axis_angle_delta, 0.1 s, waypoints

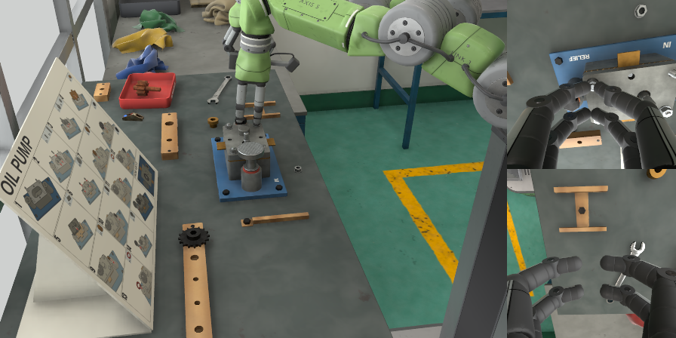R 445 -432 110, 0 0 -100, 100 1 0, 18, tips 18 -17 131, 18 17 130, -18 17 130, -18 -17 130. L 477 -166 93, 10 -2 -99, 16 99 0, 3, tips 18 10 147, 18 -9 147, -18 -8 147, -18 7 147. Base. Camera 584 834 606, -10 -84 -54, -99 12 -2

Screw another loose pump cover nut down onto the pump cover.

right position: 0.0 0.0 0.0; gripper: 1.8; thumb: 0.0 0.0 0.0; index: 0.0 -0.1 0.0; middle: 0.0 0.0 0.0; ring: 0.0 0.0 0.0
left position: 0.0 -0.4 0.0; rotation: 0.01 0.01 -1.00 12.2; gripper: 0.0; thumb: 0.0 -1.0 -0.4; index: 0.0 1.3 -0.6; middle: 0.0 1.3 -0.7; ring: 0.0 -1.3 -0.7
base: 0.0 0.0 0.0
